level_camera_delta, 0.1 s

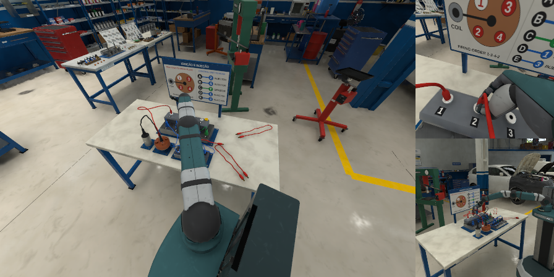R -202 676 933, -47 88 10, 43 12 90, 3, tips 14 33 124, 17 57 125, 7 45 63. Base. Head -61 46. Camera 1626, 0 72 69, 100 0 0

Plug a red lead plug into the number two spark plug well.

R500504500500500500497t503516495i502485494 B500500500
